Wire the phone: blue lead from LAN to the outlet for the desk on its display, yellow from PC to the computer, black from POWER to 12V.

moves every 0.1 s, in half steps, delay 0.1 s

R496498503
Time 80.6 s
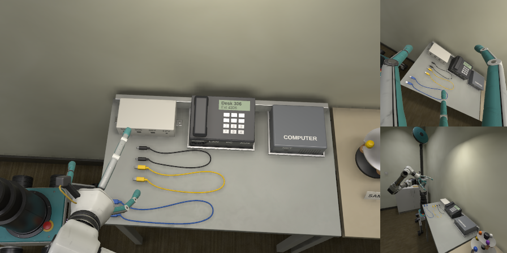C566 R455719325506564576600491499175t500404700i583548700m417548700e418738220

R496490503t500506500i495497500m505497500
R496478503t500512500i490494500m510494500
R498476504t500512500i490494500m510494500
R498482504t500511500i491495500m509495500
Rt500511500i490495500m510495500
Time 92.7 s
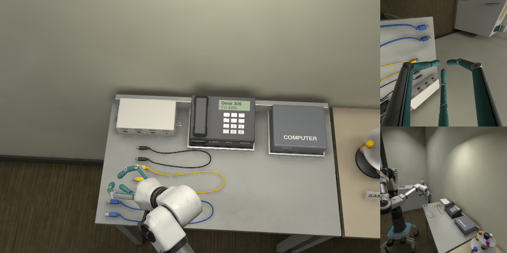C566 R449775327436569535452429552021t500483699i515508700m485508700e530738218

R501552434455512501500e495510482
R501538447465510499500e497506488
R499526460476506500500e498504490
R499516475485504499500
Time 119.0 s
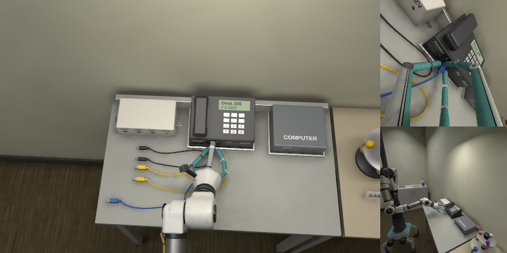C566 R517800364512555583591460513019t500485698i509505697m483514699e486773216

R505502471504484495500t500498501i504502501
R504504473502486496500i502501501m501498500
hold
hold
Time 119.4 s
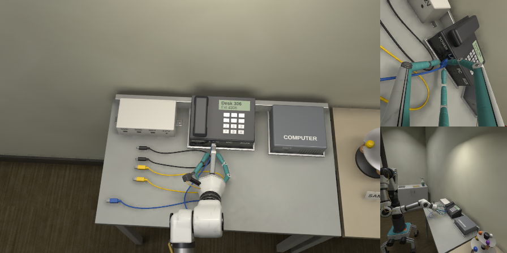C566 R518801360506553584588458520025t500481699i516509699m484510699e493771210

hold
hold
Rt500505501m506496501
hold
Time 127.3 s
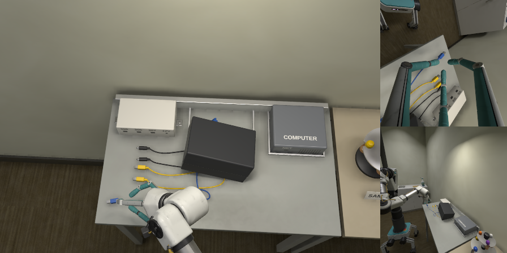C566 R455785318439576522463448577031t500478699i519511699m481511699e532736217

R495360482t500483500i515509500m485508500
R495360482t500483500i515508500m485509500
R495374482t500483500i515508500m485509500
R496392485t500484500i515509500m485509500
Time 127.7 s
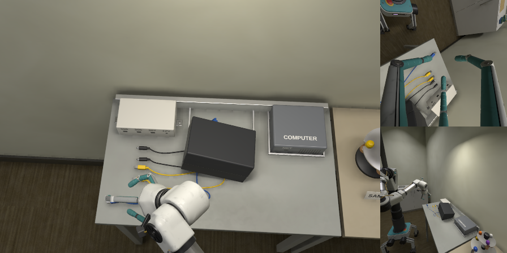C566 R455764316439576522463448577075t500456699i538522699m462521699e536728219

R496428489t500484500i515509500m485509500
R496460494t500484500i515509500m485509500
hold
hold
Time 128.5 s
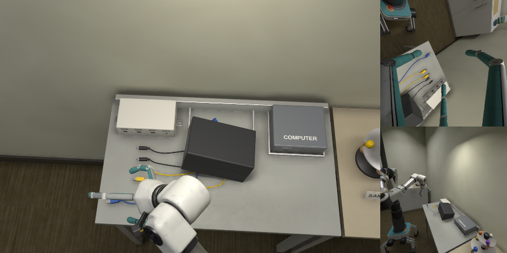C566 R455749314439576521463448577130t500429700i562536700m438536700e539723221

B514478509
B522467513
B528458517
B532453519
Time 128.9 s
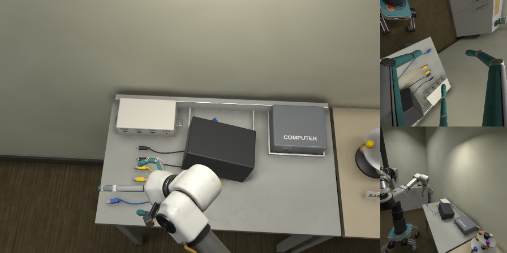C566 R463749320439576520460448576130t500429700i562536700m438536700e548722227

B534450520
B535450520
B533453520
B529458518
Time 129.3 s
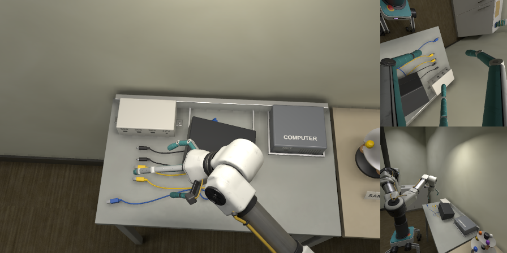C566 R484750331437576516456448573130t500429700i562536700m438536700e572722243

B524465515
B518475511
B510486506
hold
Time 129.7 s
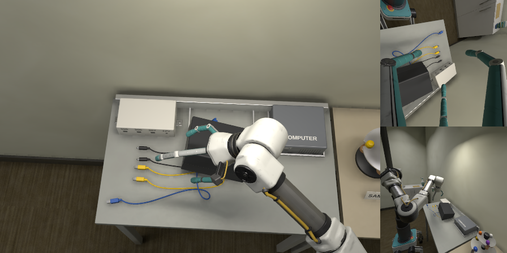C566 R495750340436576513453448571130t500429700i562536700m438536700e588723259

hold
hold
hold
hold
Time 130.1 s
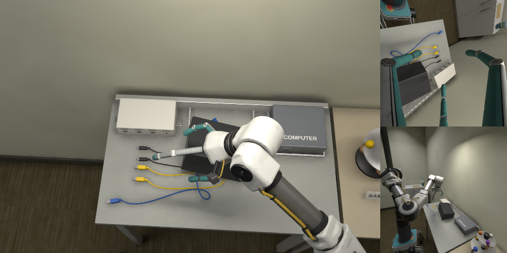C566 R492749340437576513452448571130t500429700i562536700m438536700e588723261

hold
hold
hold
hold
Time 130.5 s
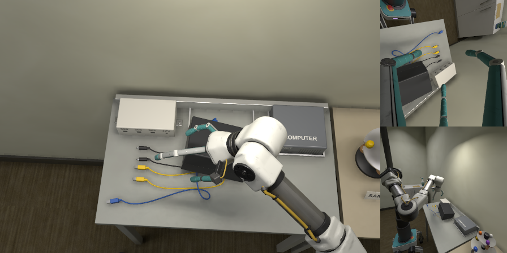C566 R494749340436576513453448571130t500429700i562536700m438536700e589723259

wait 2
R496498500498502499500
R490500502493504501500
R485500504486510502500
R479502508479514501500e493498523
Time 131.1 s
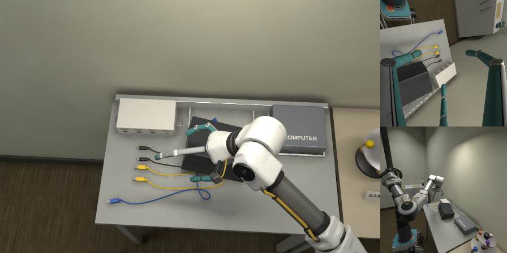C566 R494750340436576513453449572130t500429700i562536700m438536700e589723260

R471502510473518500500e490494535
R465504512467524500500e484492548
R458504513459528498500e480492555
R455506516453532495500e475488566
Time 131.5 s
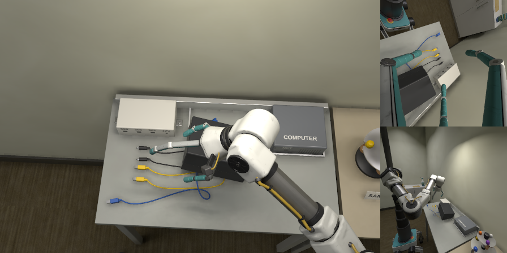C566 R490750342437577508461459583130t500429700i562536700m438536700e587723266

R450506516449536491500e471480575
R448506517447540486500e467472582
R446504516445544480500e463464587
R448504517444548473500e459454591
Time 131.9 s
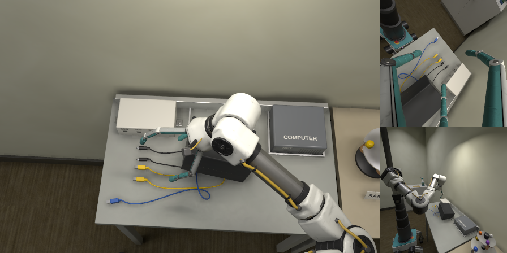C566 R483752344440580498478486597130t500429700i562536700m438536700e582720279

R451502519445552467500e453444593
R457500520448556460500e449432593
R465498519452560453500e446422589
R474496521459564447500e442414585
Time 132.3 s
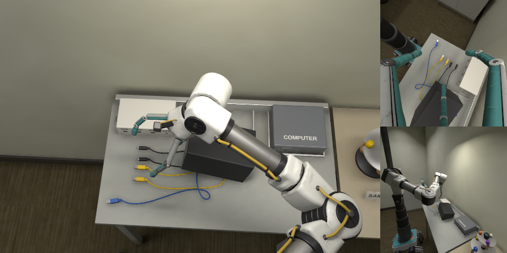C566 R476753346452587486507519598130t500429700i562536700m438536700e574712295

R484492524465568443500e441408576
R494488526473570441500e441404567
R505484527480572440500e438400561
R514478531487572438500e440398551
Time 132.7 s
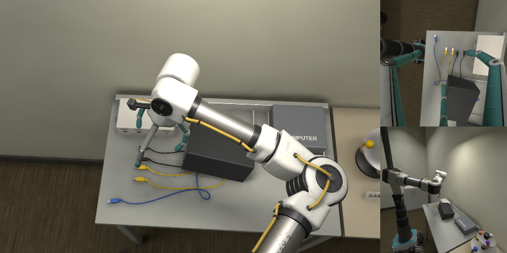C566 R474753350474594479549531582130t500429700i562536700m438536700e563697308

R522472533496572438500e443400541
R527468533502568441500
R529464532506564445500e446412525
R530462530510560452500e452414517
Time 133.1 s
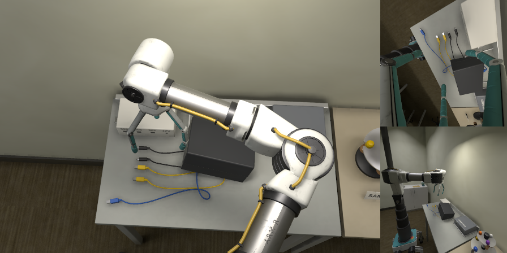C566 R479750356500598480584511553130t500429700i562536700m438536700e553681316

R529462527514552458500e460420510
R527464522514546462500e463436507
R523468518512536470500e469450505
R517474515510528478500e476464504
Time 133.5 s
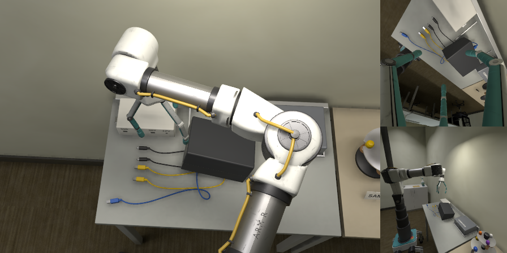C566 R485744361519597482596486524130t500429700i562536700m438536700e545668319

R511482510507518486500
hold
hold
hold
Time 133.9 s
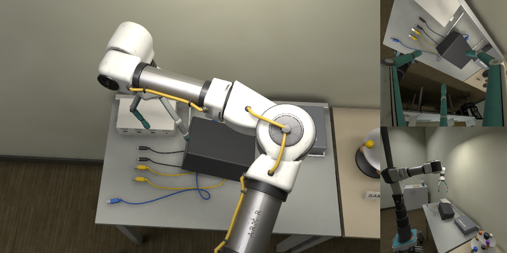C566 R489741363526595484596475510130t500429700i562536700m438536700e542663319

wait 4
R499498497
hold
hold
hold
R485522508500504491500e464488511
R472548517500506482500e422482525
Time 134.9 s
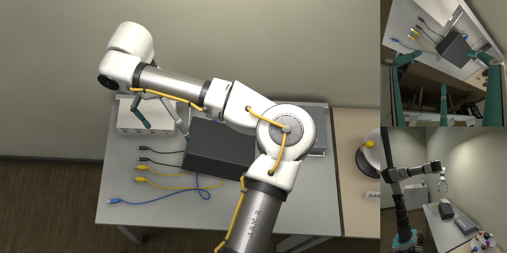C566 R489741363527595484596475510130t500429700i562536700m438536700e542663319

R457580530498510472500e378494537
R451600537498512468500e359532545
R456616537498514468500e359568544
R465624532498514468500e372592532
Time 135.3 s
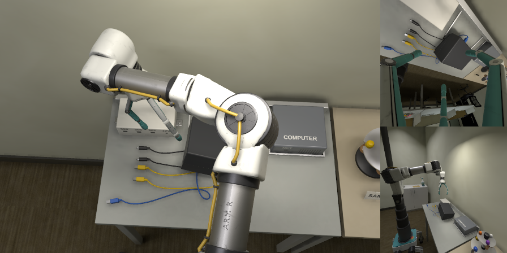C566 R484754368539590480592461505130t500429700i562536700m438536700e526662324

R479620521500512473500e396596523
R490610511501508480500e423586512
R504592502502504487500e454570507
R511572496e483554503
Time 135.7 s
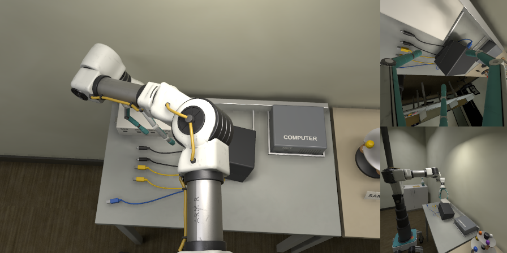C566 R481773371550583475585448499130t500429700i562536700m438536700e507677329

R510544494e496534503
hold
R500506496500500500500
hold
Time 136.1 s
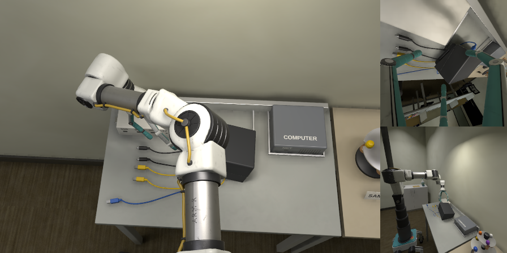C566 R483781371552582476584446499130t500429700i562536700m438536700e505683329

hold
hold
Rt500524500i507504501m493504501
Ri510505500m491505500
Ri510505500m490505500
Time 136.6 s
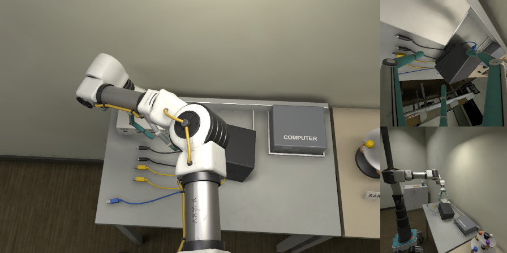C566 R483781371552582475584446499128t500443700i567539700m434539700e505683329

Ri510506499m490505499
Rt500501500i509505499m491505499
Ri509505499m491505499
Ri508505499m492505499
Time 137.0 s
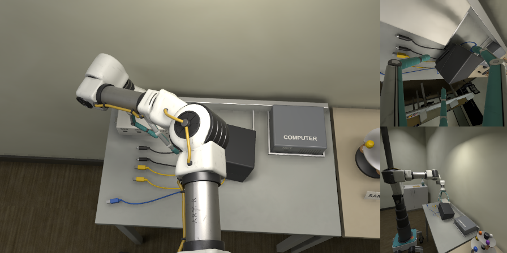C566 R483781371552582475584446499140t500453700i579545699m421545699e505683329

Ri508505498m492505498
hold
Rm497502499
hold
hold
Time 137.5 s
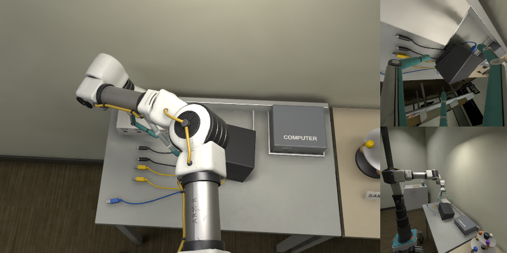C566 R483781371552582475584446499155t500453700i588551697m411551697e505683329

R508510493
R519524489
R530542483502498501500
R535552481
R534554481
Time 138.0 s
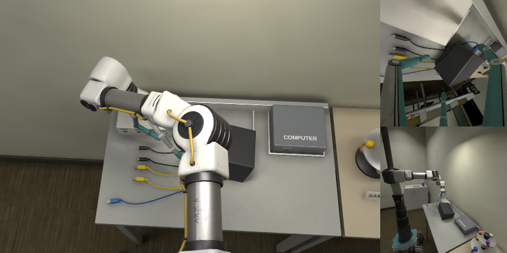C566 R485784370552582475584446499155t500453700i588551697m411551697e508685329

R531548482
R525540485
R521530488
R511518492
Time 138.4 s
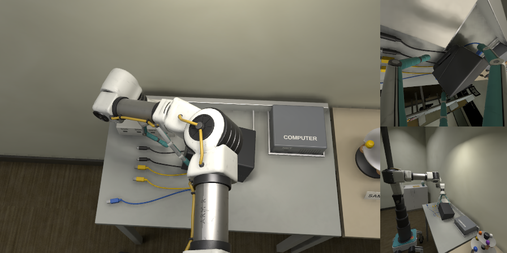C566 R491793367552582476585447500155t500453700i588551697m411551697e513689329

hold
hold
R499500497
hold
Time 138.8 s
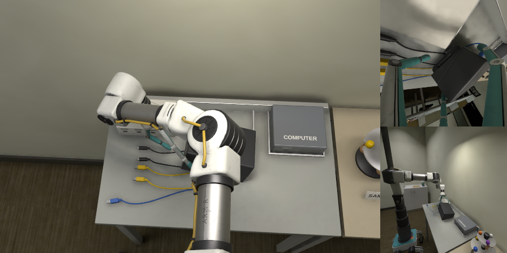C566 R493795366552582476585447499155t500453700i588551697m411551697e514690328

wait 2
Ri491495503m507496503
Ri487493503m512493503
Ri487493503m513493503
Ri489493502m511494502
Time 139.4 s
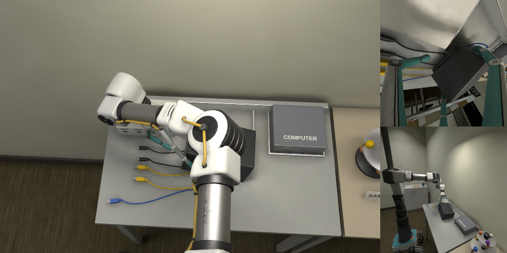C566 R493796366552582476585447499140t500453700i578545700m421546700e514690328

Ri489493501m511494501
Ri487492502m511493501
Ri483491502m514493501
Ri478490503m519491503
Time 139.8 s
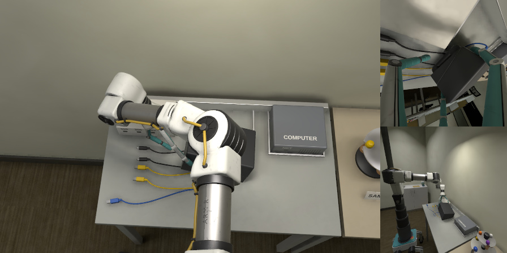C566 R493796366552582476585447499132t500453700i574541700m425541700e514690328

Ri477491503m520492503
Ri478493503m521493503
Ri479493503
hold
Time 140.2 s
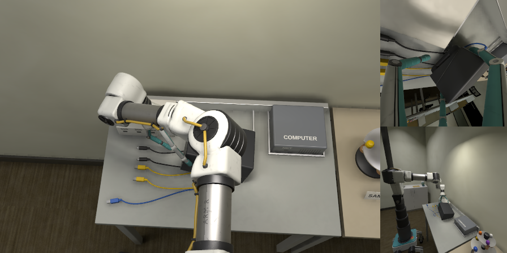C566 R493795366552582477585447499130t500453700i572539700m425540699e514690328

hold
Ri483493501m517494502
Ri482492501m520493502
hold
Ri483494502m521494503
hold
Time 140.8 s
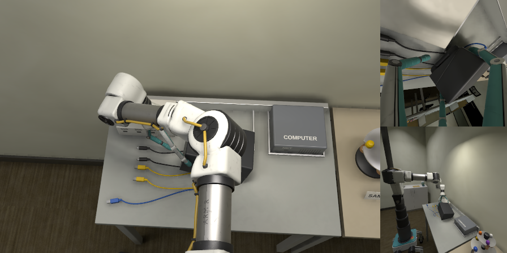C566 R493796366552582476585447499129t500453700i571538699m424538698e514690328

hold
hold
hold
hold
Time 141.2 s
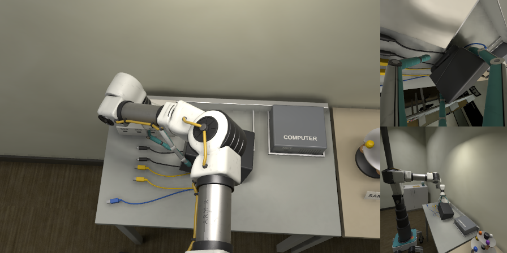C566 R493795366552582476585447499129t500453700i571538699m424538698e514690328

R504478495502496505500e521474499
R511458490504492511500
R518440480507488514500
R522430468508484515500
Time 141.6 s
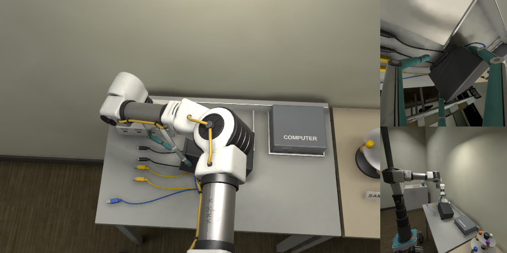C566 R494793365549584478587450500127t500453700i573535699m425533699e517687328

R520424454508478515500
R520426443510474516500
R523430433510472516500
R527436424512470517500e604436450
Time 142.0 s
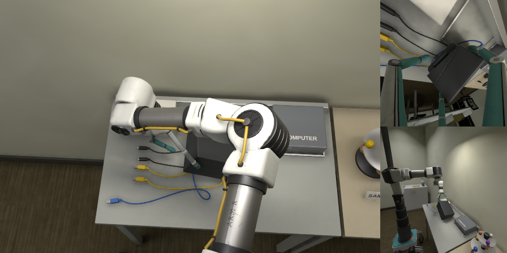C566 R497782359543590488590458509127t500453700i574532699m426535699e533675324

R533440418510470516500e603442443
R533446418511470514500e598450438
R522462440
R510478465505490504500
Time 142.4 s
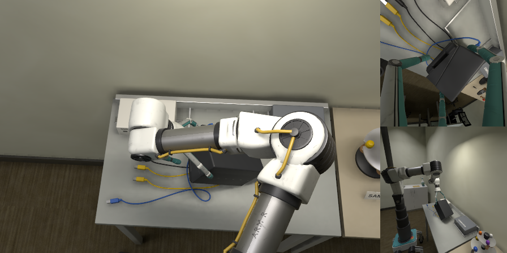C566 R503773347535594500591466523127t500453700i574532699m427536699e550665315

hold
hold
hold
hold
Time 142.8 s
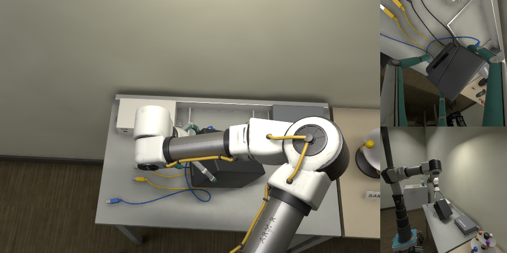C566 R503772345533594502591467526127t500453700i574532699m427536699e555663312

R502492487502498496500
R507490477503496495500
R511490463503492493500
R514488453503488493500
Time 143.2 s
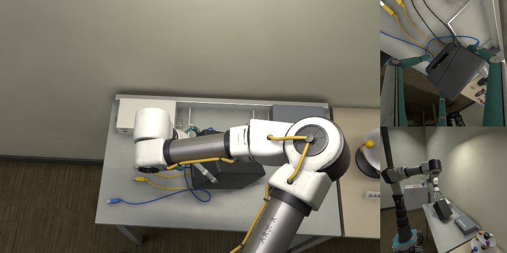C566 R504772343535594503590466527127t500453700i574532699m427536699e555663312

R513488444503484495500
R516488439503482495500
R521486437502480496500e546504469
R527482440500478500500e563518457
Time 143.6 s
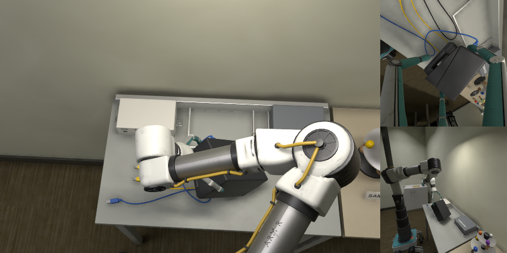C566 R507771335536593507586464535127t500453700i574531699m427536699e559661309

R533480449496478503500
R537478460495480506500
R538478476489482508500
R536480490487484509500
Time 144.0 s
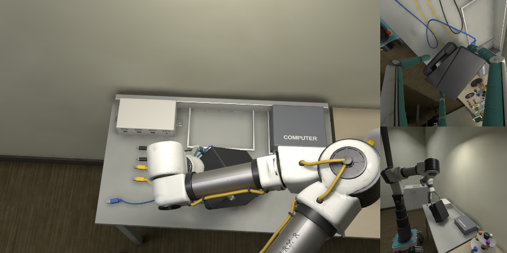C566 R513768327533594509582467547127t500453700i574532699m427536699e569663302

R525484499
R511488501496494505500
R501492498
hold
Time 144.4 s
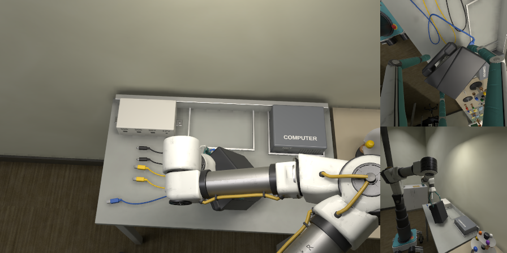C566 R517767327528596505580473554127t500453700i574532699m427536699e576663295

R497496496503502499500
hold
hold
hold
R516490503499502506500
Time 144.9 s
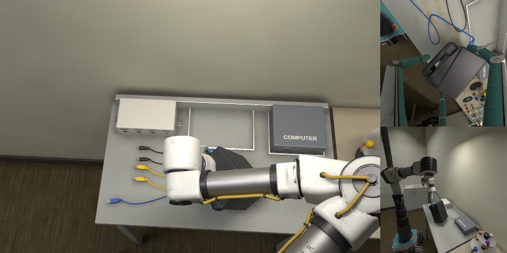C566 R517767327528596505580473554127t500453700i574532699m427537699e576663294

R534484512498502513500
R551478518498504519500
R560478518496504522500
R562480519495504524500
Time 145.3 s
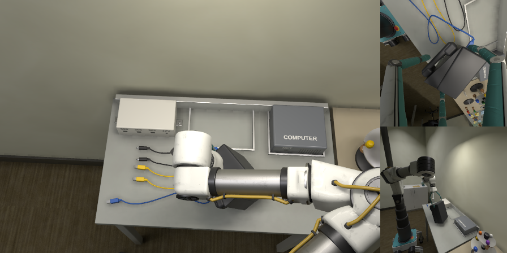C566 R521765328523597504582479554127t500453700i575532699m427537699e582663287

R560484518495502524500
R558486517496502522500e542516422
R553490514498502519500e535516432
R545492513499502515500e526514446
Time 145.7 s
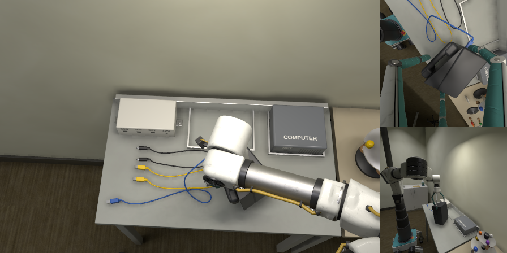C566 R530763332509600501584492553128t500453700i575534699m427537699e591666273

R536494508499502511500e516512461
R526494506502500505500
R516494503
hold
